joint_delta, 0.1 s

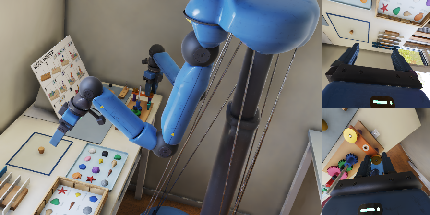R joints 44 -5 111 0 -105 168, 309 -440 92, 0 0 -100, -53 -85 0, 35. L joints 13 2 129 6 -106 -10, 482 285 248, 43 0 -90, 0 100 0, 94. Torso joints 706. Base. Camera 31 1371 1071, 10 -86 -50, -97 -20 15

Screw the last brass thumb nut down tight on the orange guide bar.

R500501500500499315500 B500500500
